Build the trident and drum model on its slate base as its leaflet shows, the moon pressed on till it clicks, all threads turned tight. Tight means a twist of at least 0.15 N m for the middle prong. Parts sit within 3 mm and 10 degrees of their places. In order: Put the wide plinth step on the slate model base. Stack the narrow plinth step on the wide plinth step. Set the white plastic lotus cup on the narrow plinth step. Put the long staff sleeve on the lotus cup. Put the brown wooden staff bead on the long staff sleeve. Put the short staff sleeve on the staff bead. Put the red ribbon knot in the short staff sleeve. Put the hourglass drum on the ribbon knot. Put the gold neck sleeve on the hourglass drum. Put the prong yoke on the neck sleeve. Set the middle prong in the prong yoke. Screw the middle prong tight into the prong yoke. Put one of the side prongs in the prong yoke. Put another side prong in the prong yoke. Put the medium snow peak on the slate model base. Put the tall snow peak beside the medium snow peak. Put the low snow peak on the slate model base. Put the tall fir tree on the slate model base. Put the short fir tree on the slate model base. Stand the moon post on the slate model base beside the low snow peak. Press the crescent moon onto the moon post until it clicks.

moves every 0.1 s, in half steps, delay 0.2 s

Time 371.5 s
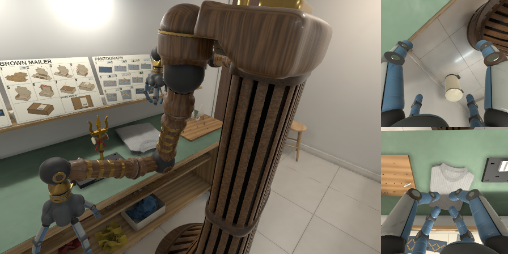C527 R460620571498600504400498500039t500471679i529500679m500529679r471500679e552557620 L407683381500600500558500582195t500610679i610500679m500390679r390500679e482643446

R564522583502500500500
R562520585e593498493
R564520585502500502500e590498486
R566520583e584500483
R566522583e577500482
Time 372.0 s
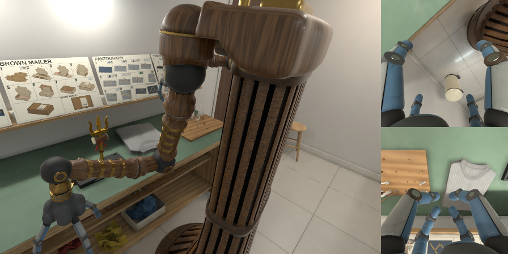C527 R478626595496600505400496499039t500471679i529500679m500529679r471500679e581558620 L407682382500600500558500582195t500610679i610500679m500390679r390500679e482643445

R564522585502502500500
R562520585
R564520585504500501500
R564520585504500503500e555500478
R564520583e546498480
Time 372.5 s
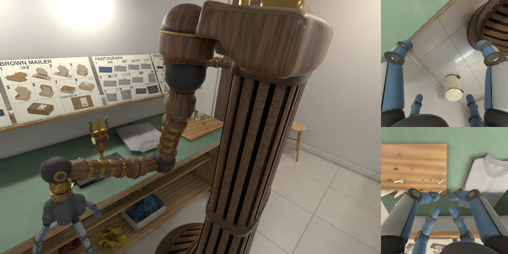C527 R495632619495600505400495500039t500471679i529500679m500529679r471500679e603559614 L407682382500600500558500582195t500610679i610500679m500390679r390500679e482643446

R564520583e538500483
R564522583e533502484
R562522585e523502488
R562524585e516504491
R562524585e512506492
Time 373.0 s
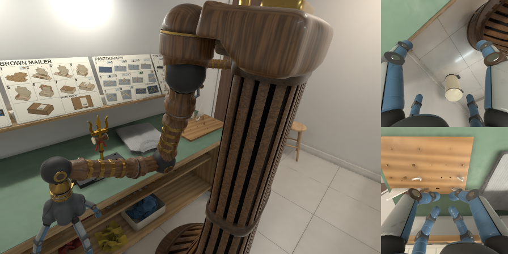C527 R513639643494600505400494500039t500471679i529500679m500529679r471500679e616559608 L407682382500600500558500582195t500610679i610500679m500390679r390500679e482643445

R560524584e505510495
R558526584e498506500
R558530584
R555530585
R549536584
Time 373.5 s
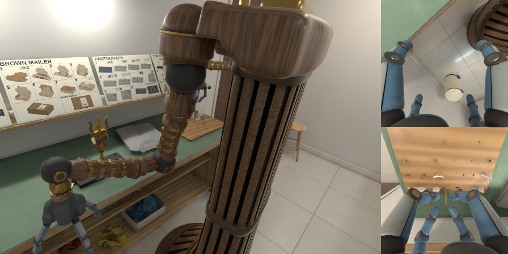C527 R527646665494600505400494500039t500471679i529500679m500529679r471500679e619561606 L407682382500600500558500582195t500610679i610500679m500390679r390500679e482643445

R544542581e465518514
R538548572e461520513
R528550560e457522514
R519548542
R509542526
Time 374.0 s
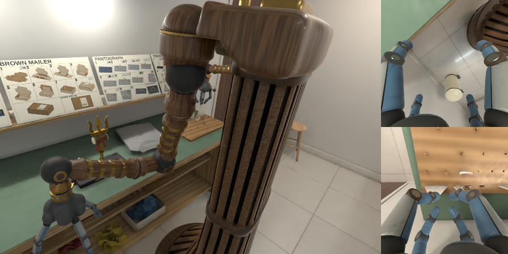C527 R542658691493600505400493500039t500471679i529500679m500529679r471500679e612566609 L407682382500600500558500582195t500610679i610500679m500390679r390500679e482643445

R503530515
R501520506
R500510502
hold
R500498498
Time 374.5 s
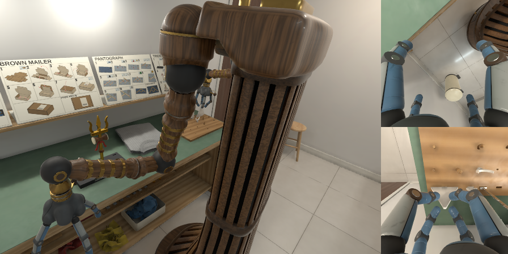C527 R546669699494600505400494500039t500471679i529500679m500529679r471500679e605571610 L407682382500600500558500582195t500610679i610500679m500390679r390500679e482643445

hold
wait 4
R499496496
R497496495
hold
hold
